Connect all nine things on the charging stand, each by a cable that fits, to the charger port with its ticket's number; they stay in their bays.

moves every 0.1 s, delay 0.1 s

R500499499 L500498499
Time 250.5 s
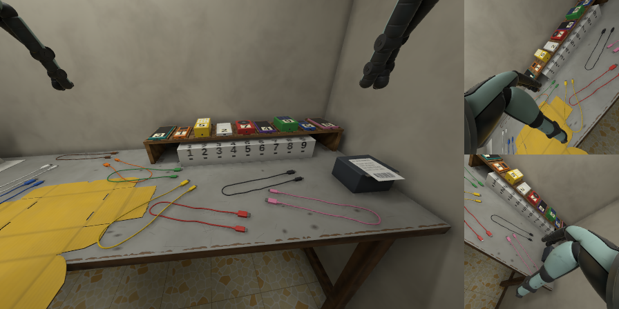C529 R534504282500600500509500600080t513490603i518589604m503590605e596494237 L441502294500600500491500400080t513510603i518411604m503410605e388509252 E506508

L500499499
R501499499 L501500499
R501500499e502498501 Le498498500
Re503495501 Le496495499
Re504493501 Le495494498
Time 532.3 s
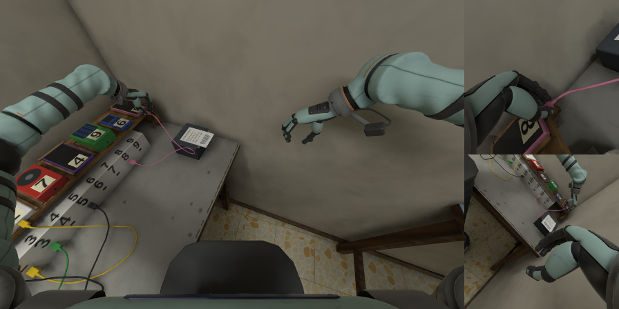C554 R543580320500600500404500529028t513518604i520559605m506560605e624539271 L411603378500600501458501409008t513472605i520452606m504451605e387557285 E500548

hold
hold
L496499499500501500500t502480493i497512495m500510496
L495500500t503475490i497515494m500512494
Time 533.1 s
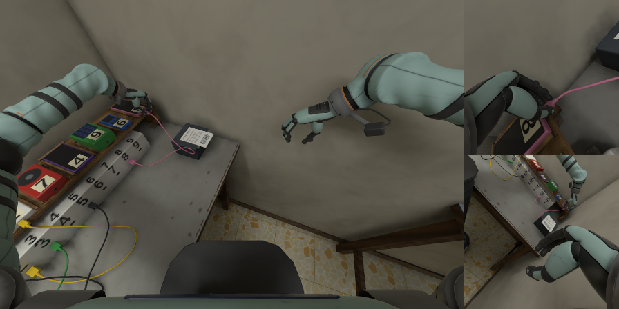C554 R543580320500600500404500529028t513518604i520559605m506560605e623539271 L410603378501600501456501410007t514472605i522453605m505452605e387557286 E500548

hold
L495501501500495501500
L494501502500492501500t502466483i494517492m499515492
L493500502500493500500t502465481i493518491m499515491
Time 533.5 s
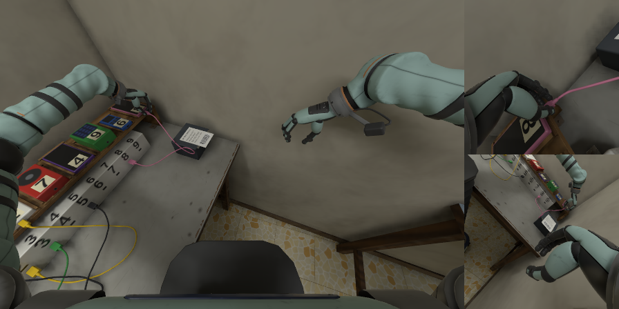C554 R543580320500600500404500529028t513518604i520559605m506560605e623539271 L410603378500600501459501409007t515473605i523453605m505452605e387557286 E500548

L491500501500494500500t502465481i494519490
L490500499i496520490
L491500498
L491501497
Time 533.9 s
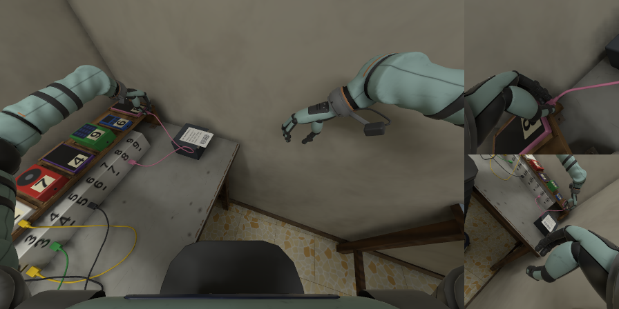C554 R543580320500600500404500529028t513518604i520559605m506560605e623539271 L409603379500600501466501406006t516471605i522453606m508452605e386556285 E500548

L490501497
L491501499t500466482m496517490
L494501502
hold
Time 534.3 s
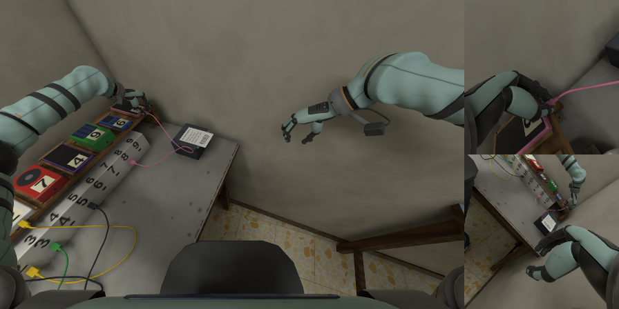C554 R543580320500600500404500529028t513518604i520559605m506560605e623539271 L408603378501600501466501406007t515471605i522452606m507451605e385556285 E500548

hold
hold
L492501498500501501500
L491502497500503501500
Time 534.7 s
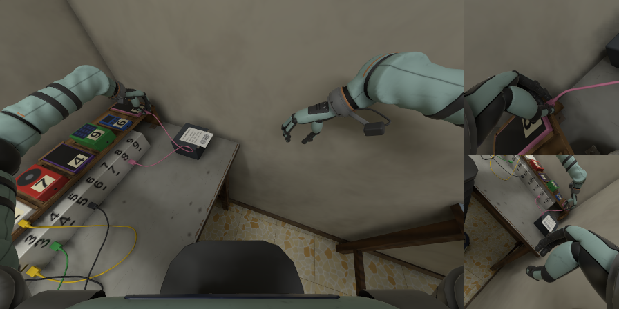C554 R543580320500600500404500529028t513518604i520559605m506560605e623539272 L408603379500600501465501406006t515471605i522452606m505452605e386557286 E500548

L491502496500503500500
L491501497
L491501500500498501500
L493500503500495501500
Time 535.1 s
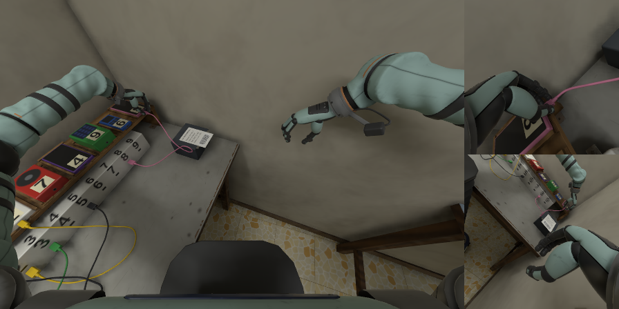C554 R542580320500600500404500529028t513518604i520559605m506560605e622539271 L408603378501600501462501407006t515471605i522452606m505452605e385557285 E500548

L493500504500494501500
L492501503500495501500
L491501500500500500500t503465480i494519491m499516491
L490502498500504500500
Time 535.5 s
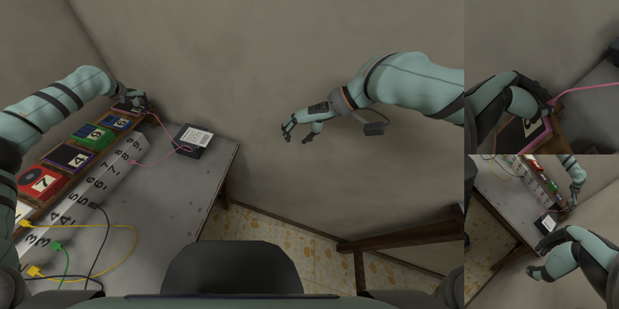C554 R542580320500600500404500529028t513518604i520559605m506560605e622539272 L408603380500600501468501405006t515471605i522452606m505452605e386557286 E500548

hold
L492501499500499501500
hold
L493501499
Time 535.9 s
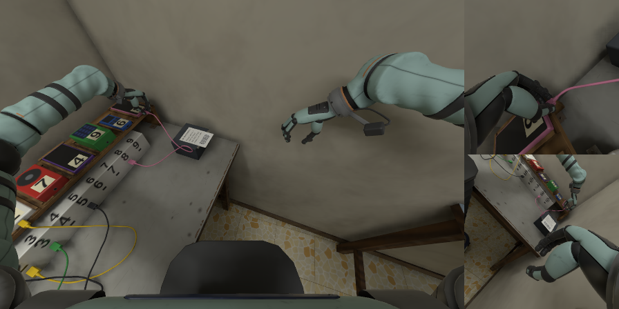C554 R543580320500600500404500529028t513518604i520559605m506560605e623539271 L408603379501600501465501406006t518471604i523452606m508452605e386557285 E500548

Lt500466481
hold
L494501499
L496501498
L499500497
L501500496
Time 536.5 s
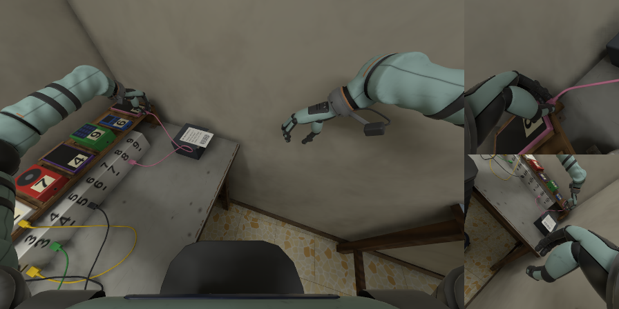C554 R543580320500600500404500529028t513518604i520559605m506560605e623539271 L408603379500600501466501406006t517471604i523452606m508452605e386557285 E500548

L502500496
L502500497
Li494519491m496518490
hold
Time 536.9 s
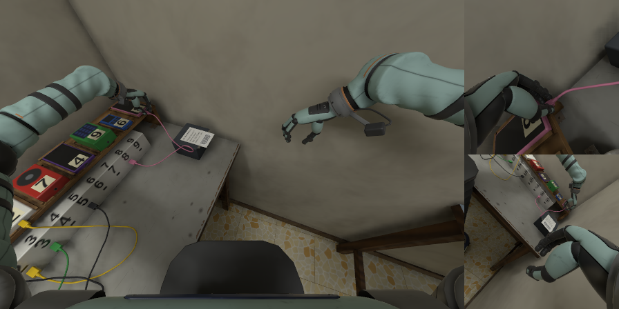C554 R543580320500600500404500529028t513518604i520559605m506560605e624539271 L410603378500600501466501406006t515471604i522452606m508451605e386556284 E500548

hold
Li498521490
Lt504468483i499520491m498517490
L500499498t504470485i499519492m498516491
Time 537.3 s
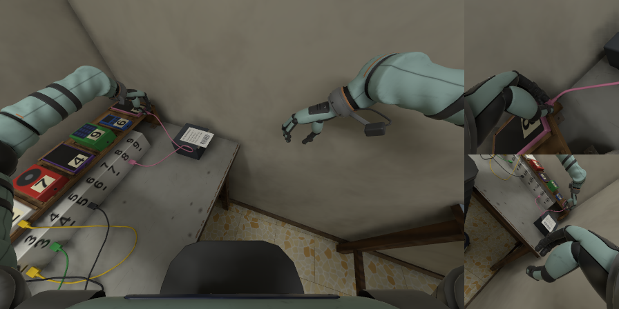C554 R543580320500600500404500529028t513518604i520559605m506560605e624539271 L410603378500600501466501406006t514470604i518451606m506451605e386556284 E500548

Lt503471486i497517493
L501499498t503472487i497516493m499515492
L502499497t503473487
Lt503473488i500517493m500514493e501497502
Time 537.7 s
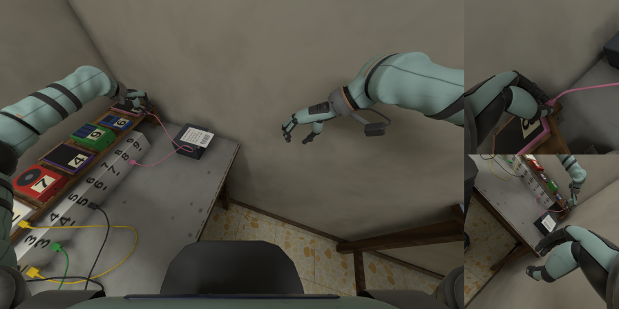C554 R543580320500600500404500529028t513518604i520559605m506560605e624539271 L410603378500600501465501406007t513471605i519451606m502451605e386556284 E500548

Li497514494m503512494
Lt504474488i495513494m503513493
Lm499514493
Lt505472486i496516493m499516492
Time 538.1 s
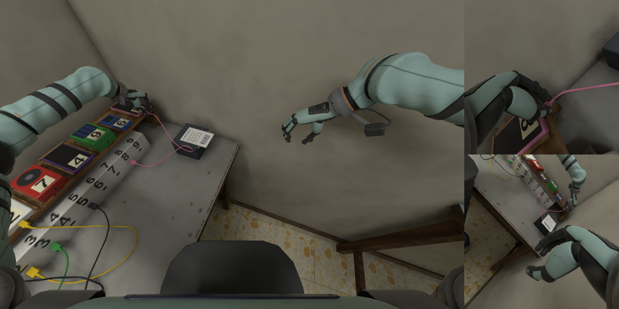C554 R543580320500600500404500529028t513518604i520559605m506560605e624539271 L411603378500600501465501406005t511469604i520452606m505450606e386555284 E500548

L497499500t507467482i496519491m499518490
L496499500m502519490
L495498501t506466481i493514493
L494499502
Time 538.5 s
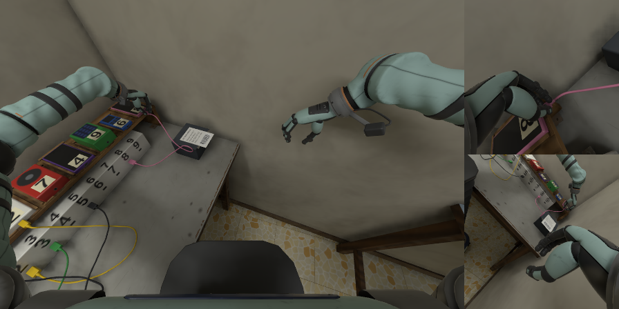C554 R543580320500600500404500529028t513518604i520559605m506560605e623539271 L410603378500600501465501406003t511469604i520456605m503450606e386556285 E500548

L493499502
L492500503
L492500502
L491500501
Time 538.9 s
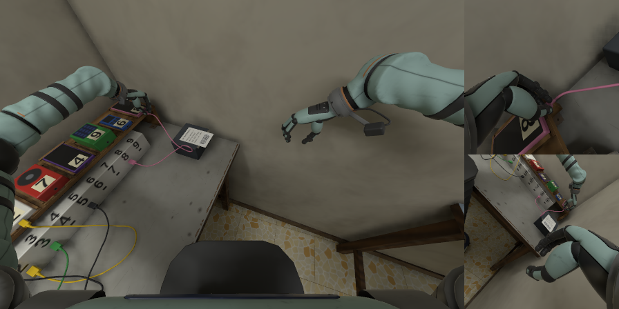C554 R543580320500600500404500529028t513518604i520559605m506560605e623539272 L409603379501600501465501406003t512469604i521456605m503451606e386556286 E500548

hold
hold
hold
L495500500t502480492i497509497m501511495
L498500499t500498500i500501500m500501500
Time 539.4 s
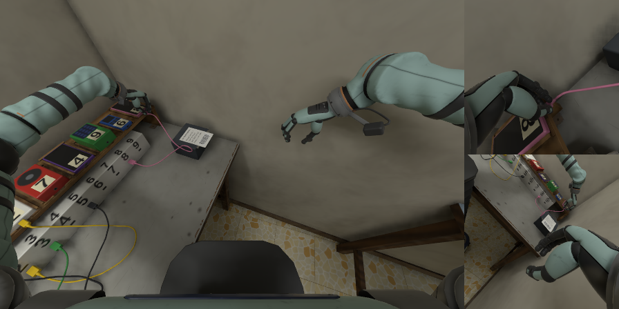C554 R542580320500600500404500529028t513518604i520559605m506560605e622539272 L409603379501600501465501406003t512469604i521456605m503451606e385556286 E500548

L498500499t500501500i500499500m500499500
Lt501501500i500498500
Lt501501499i500497499m499498499
Lt500502500i500496500m499498500
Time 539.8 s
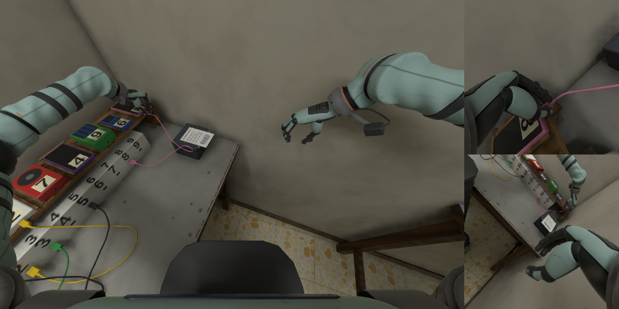C554 R543580320500600500404500529028t513518604i520559605m506560605e623539271 L410603378500600501465501406007t512472605i522455605m504449607e386556285 E500548

Lt500507499i501489500m500492499
L499496500t500509500i500483500m501488499
L508480497499500501500i499482500m502487499
L520464494i497488500m502489500
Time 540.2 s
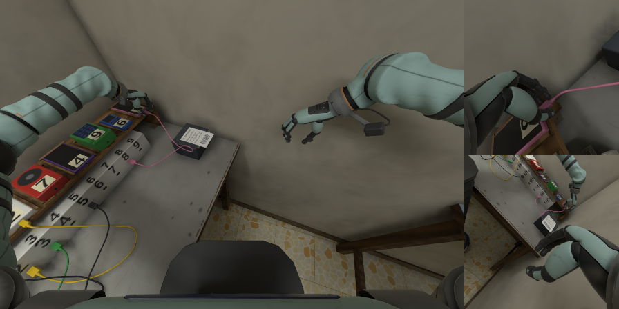C554 R543580320500600500404500529028t513518604i520559605m506560605e623539271 L410603378500600501466501406019t512477604i522446604m504445605e386556285 E500548

L531465491500499501500i498499501m501500500
L536472491i499504501m500504500
L524484494
L508495498
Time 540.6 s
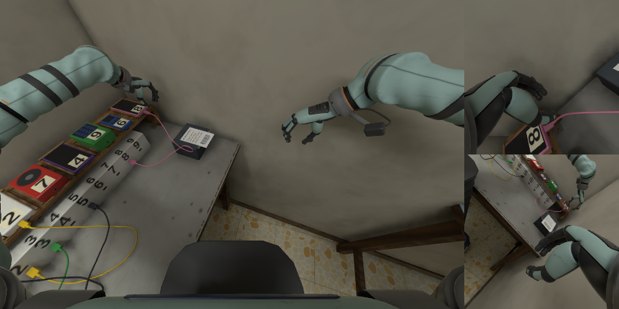C554 R543580320500600500404500529028t513518604i520559605m506560605e624539271 L422589375499600500467500406031t512481604i520437605m505438605e386548285 E500548

hold
hold
hold
hold
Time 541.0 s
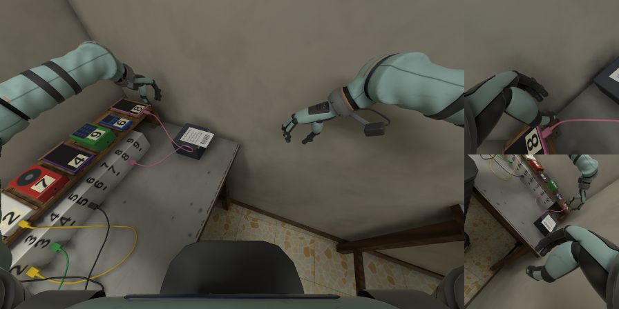C554 R543580320500600500404500529028t513518604i520559605m506560605e624539271 L424589375499600500466499406029t512481604i520440605m505440605e387548286 E500548

L495489485500506499500
L488481473500511498500
L485479469500512499500
L486480471500512500500
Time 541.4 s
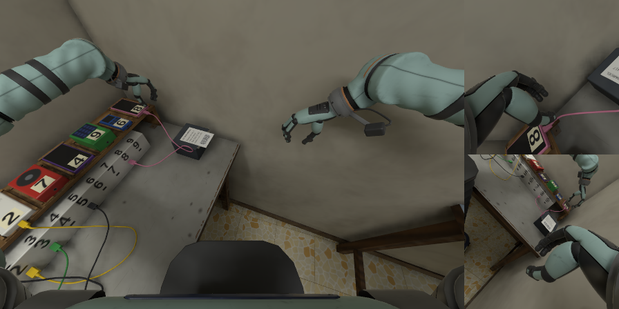C554 R543580320500600500404500529028t513518604i520559605m506560605e624539271 L421584368500600500457500410029t512481604i520440605m505440605e380545278 E500548

L492488482499508500500
L498495494
hold
hold
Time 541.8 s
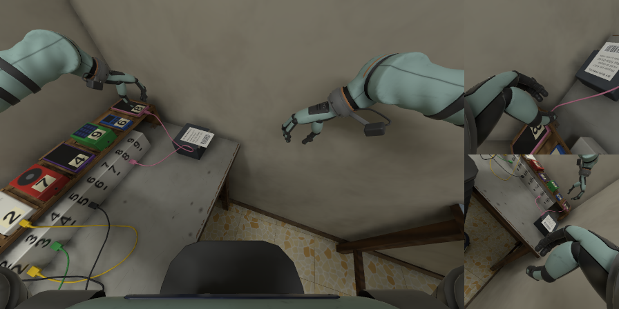C554 R543580320500600500404500529028t513518604i520559605m506560605e624539271 L418580362500600500449500414029t512481604i520440605m505440605e378544275 E500548

hold
B500501506
B499502518
B498504530
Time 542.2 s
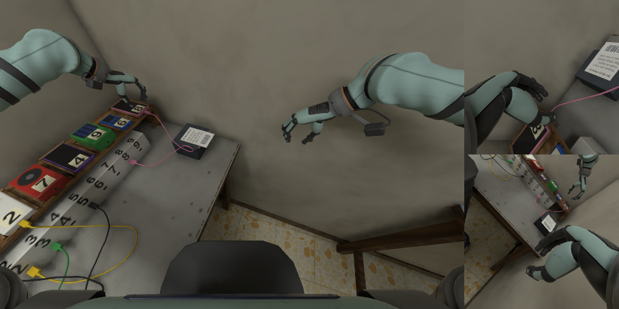C554 R543580320500600500404500529028t513518604i520559605m506560605e623539271 L418580362500600500449500414029t512481604i520440605m505440605e378544275 E500548

B497505541
B496506551
B495507560
B495508566
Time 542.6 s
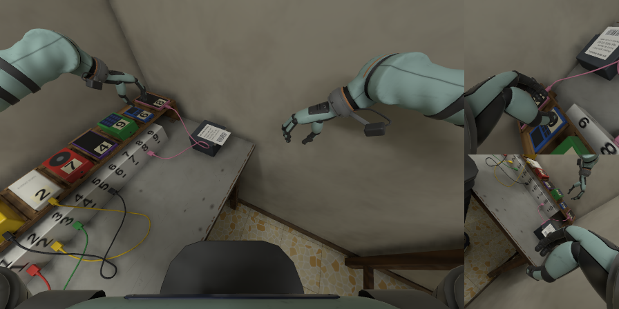C554 R543580320500600500404500529028t513518604i520559605m506560605e623539271 L418580362500600500449500414029t512481604i520440605m505440605e378544275 E500548

B495509571
B495510574
B494509574
B494509572
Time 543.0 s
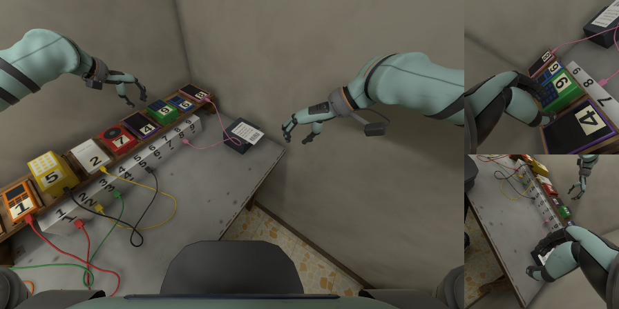C554 R543580320500600500404500529028t513518604i520559605m506560605e622539274 L418580362500600500449500414029t512481604i520440605m505440605e376544271 E500548

B495509569
B496508563
B496506555
B496505545
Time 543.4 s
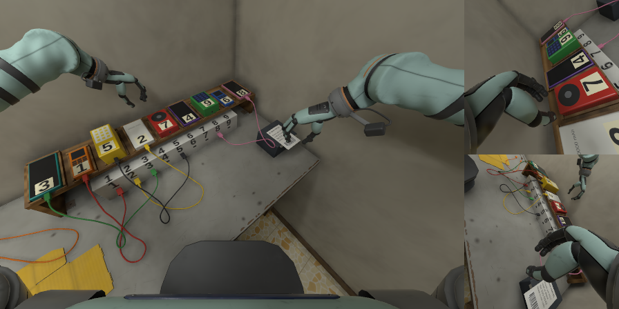C554 R543580320500600500404500529028t513518604i520559605m506560605e624539271 L418580362500600500449500414029t512481604i520440605m505440605e379544275 E500548

B498504534
B499503522
B499502511
B500501507
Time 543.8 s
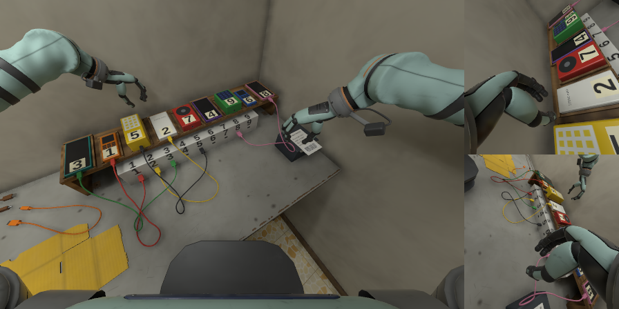C554 R543580320500600500404500529028t513518604i520559605m506560605e624539271 L418580362500600500449500414029t512481604i520440605m505440605e379544275 E500548

B501502514
B501503526
B501505538
B501507549
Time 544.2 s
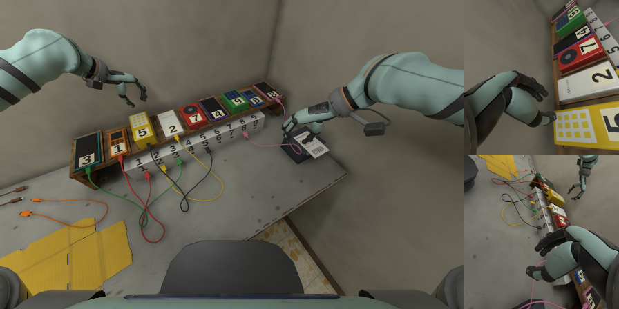C554 R543580320500600500404500529028t513518604i520559605m506560605e623539271 L418580362500600500449500414029t512481604i520440605m505440605e377544275 E500548

B501508558
B502509565
B502510570
B501510573
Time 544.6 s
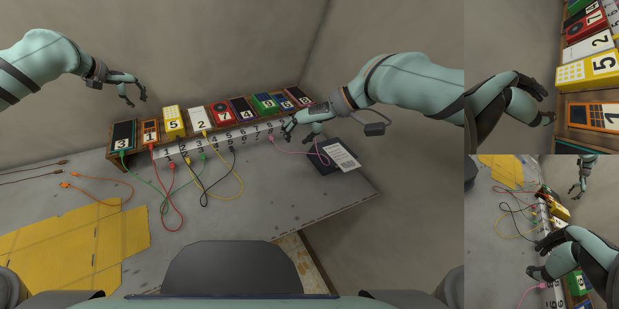C554 R543580320500600500404500529028t513518604i520559605m506560605e622539275 L418580362500600500449500414029t512481604i520440605m505440605e376544272 E500548

B501510574
B502510573
B502510570
B502509564
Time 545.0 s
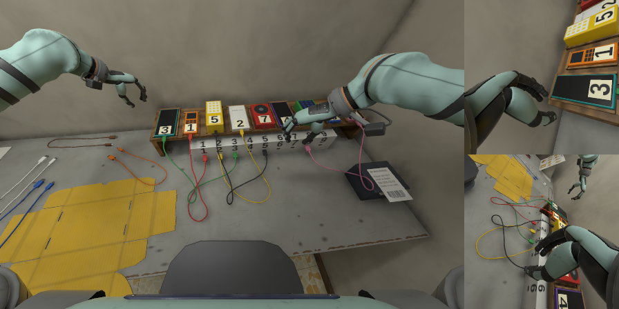C554 R543580320500600500404500529028t513518604i520559605m506560605e624539271 L418580362500600500449500414029t512481604i520440605m505440605e378544275 E500548

B501507556
B501506547
B501505537
B501504525
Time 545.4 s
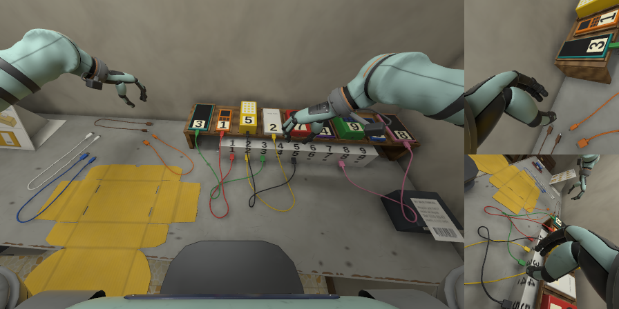C554 R543580320500600500404500529028t513518604i520559605m506560605e624539271 L418580362500600500448500414029t512481604i520440605m505440605e379544275 E500548

B500502513
hold
hold
hold
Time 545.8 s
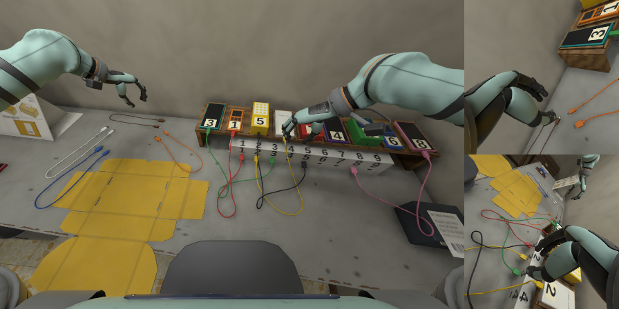C554 R543580320500600500404500529028t513518604i520559605m506560605e624539271 L418580362500600500449500414029t512481604i520440605m505440605e379544275 E500548

hold
hold
Ri500501500m500501500 L499501499t501501500
L496511502500502500500
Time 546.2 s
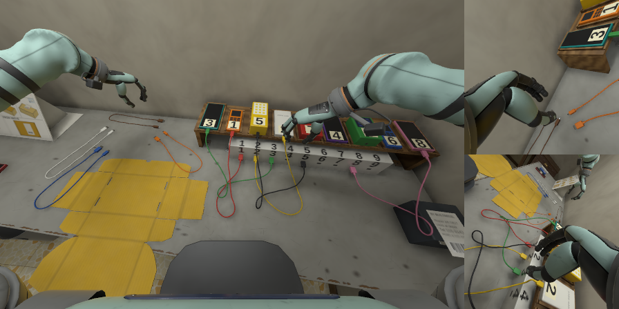C554 R543580320500600500404500529028t513518604i520559605m506560605e624539271 L418580362500600500449500414029t512481604i520440605m505440605e378544275 E500548

L493523506500504500500
L490534509500505500500
L488542510500506500500
L489546509501506500500
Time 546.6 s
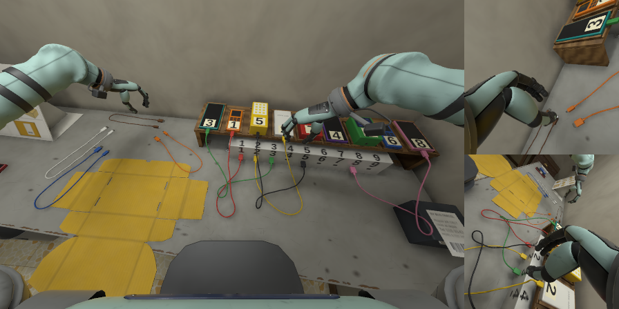C554 R543580320500600500404500529029t513518604i520560605m506561605e624539271 L415590365500600499444500417030t513482604i520440605m505440605e379549277 E500548

L491546507501505500500
L494539503500504501500
L497530501501503501500
L499516500501502501500
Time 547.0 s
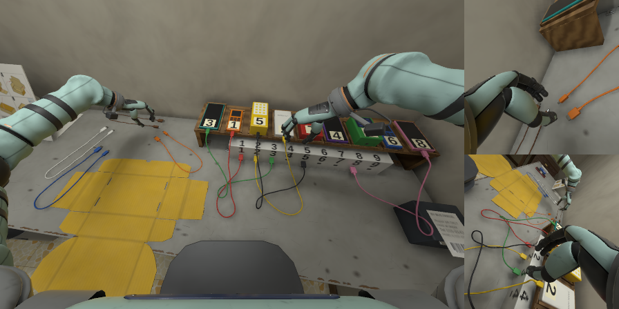C554 R543580320500600500404500529029t513518604i520560605m506561605e624539271 L411610368501600499437500422030t513482604i520440605m505440605e383561280 E500548

L500503499
L500498498500500500500
hold
hold
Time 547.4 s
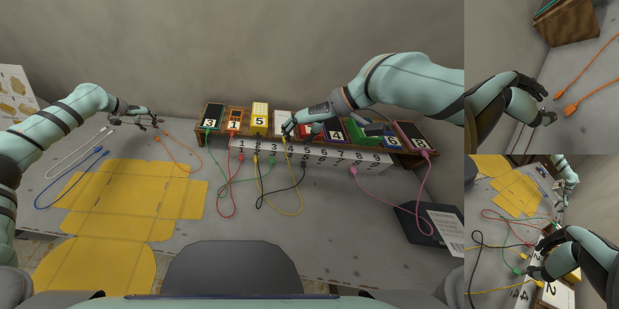C554 R543580320500600500404500529029t513518604i520560605m506561605e624539271 L411614368500600500436500423030t513482604i520440605m505440605e384563280 E500548

hold
hold
hold
R500499500
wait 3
L502505498
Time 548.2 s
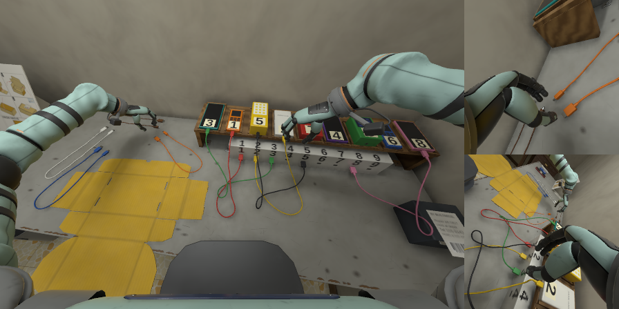C554 R543580320500600500404500529029t513518604i520560605m506561605e624539271 L411614368500600500436500423030t513482604i520440605m505440605e384563280 E500548

L504513496500499500500
L505519495
L505521495500499500500
L504520495
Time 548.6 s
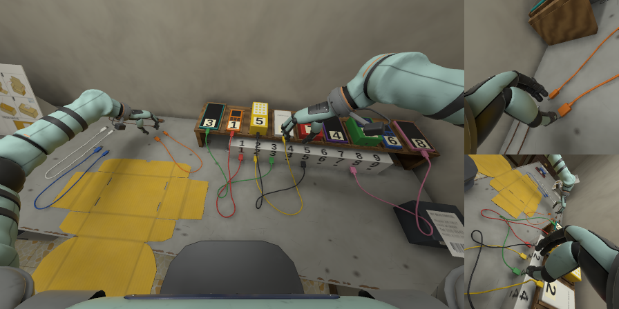C554 R543580320500600500404500529029t513518604i520560605m506561605e624539271 L412621367500600499437499423030t513482604i520440605m505440605e384567279 E500548

L503517496501499500500
L502513497
L501509498
L501507498
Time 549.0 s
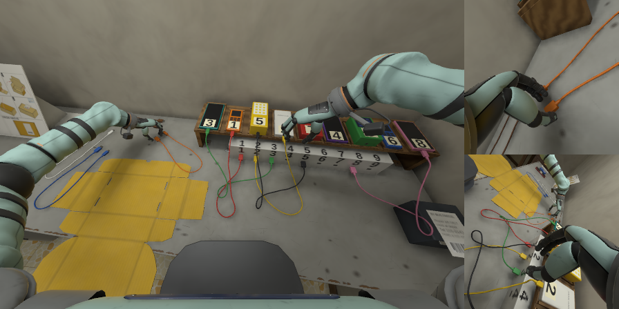C554 R543580320500600500404500529029t513518604i520560605m506561605e624539271 L414629366500600500438500422030t513482604i520440605m505440605e385571279 E500548

L501505498
L500502499
hold
Li500499500
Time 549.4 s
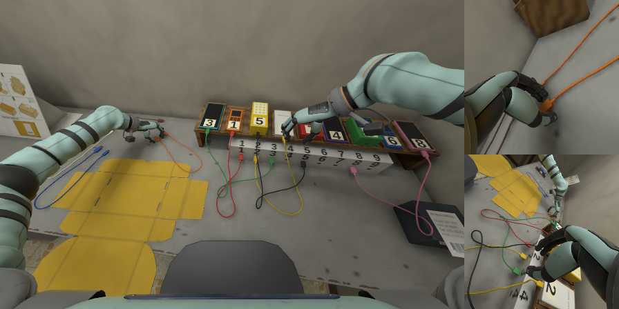C554 R543580320500600500404500529029t513518604i520560605m506561605e624539271 L414631366500600500438500422030t513482604i520440605m505440605e385572279 E500548

Lt499500500
hold
hold
L500499499
Li501499500
L500500499
hold
hold
Lt500495500i500505500m500504500
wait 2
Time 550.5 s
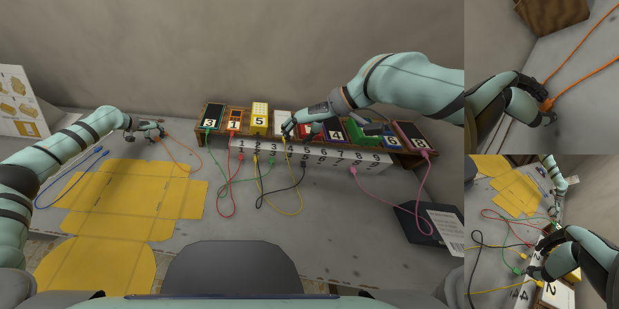C554 R543580320500600500404500529029t513518604i520560605m506561605e623539271 L413631366500600500438500422029t513482604i521439605m505441605e385572279 E500548

Lt500495500i499505500m500504501
Lt500495500i499505500m500504501
Lt500495500i500505500m500504500
Lt500494500i500505500m501506500
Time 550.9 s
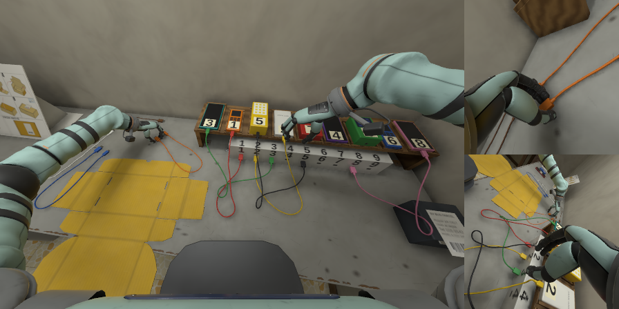C554 R543580320500600500404500529029t513518604i520560605m506561605e624539272 L413631366500600500438500422019t513478605i520447605m505446606e386572279 E500548

Lt500493500i500505500
Lt500493499i500505500m500505500
Lt500495499i500501500m500501500
Lt501487496i499504498m499505497
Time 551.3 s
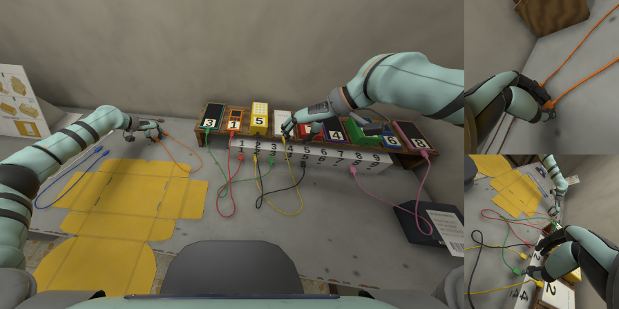C554 R543580320500600500404500529029t513518604i520560605m506561605e623539272 L413631366500600500438500422014t513477606i520451606m506450606e385572279 E500548

Lt502479493i498508497m499508496
Lt502474490i498510495m499510494
Lt502476491
Lt502476491i498511496m500511495
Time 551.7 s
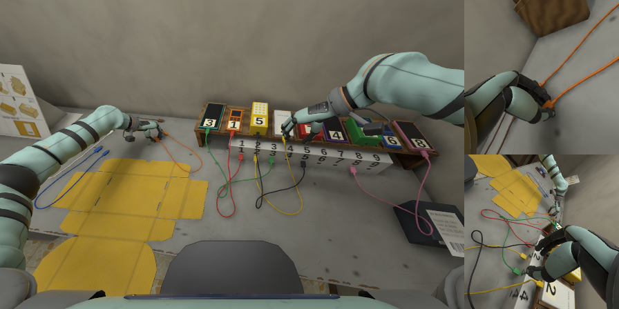C554 R543580320500600500404500529029t513518604i520560605m506561605e624539272 L413631366500600500438500422012t513475605i520451605m505451605e386572279 E500548

hold
hold
hold
hold
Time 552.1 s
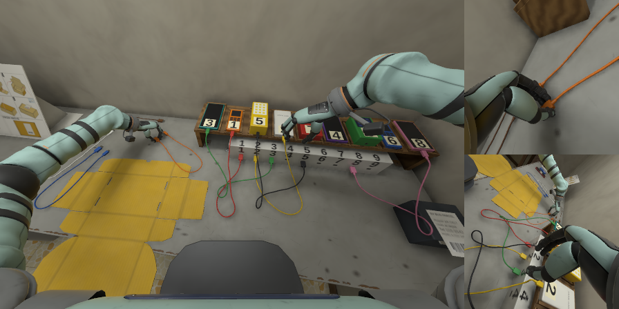C554 R543580320500600500404500529029t513518604i520560605m506561605e624539272 L413631366500600500438500422011t513475605i520451605m507451605e386572279 E500548

hold
L500487498e497490501
L501472497
L502461490500499500500
L504456481500498500500
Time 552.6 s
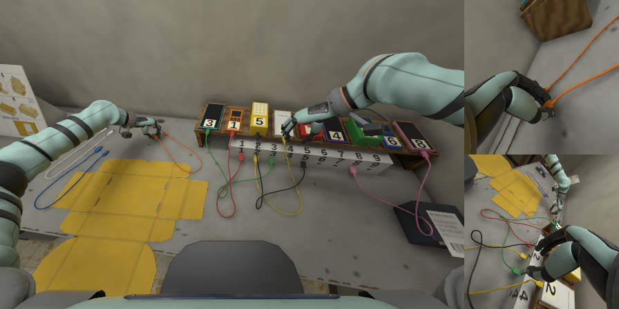C554 R543580320500600500404500529029t513518604i520560605m506561605e624539271 L414624365500600500438500422011t513475605i520451605m507451605e384568278 E500548

L506456472500497500500
L507461465499497499500
L507468461499497499500
L506474458499496500500
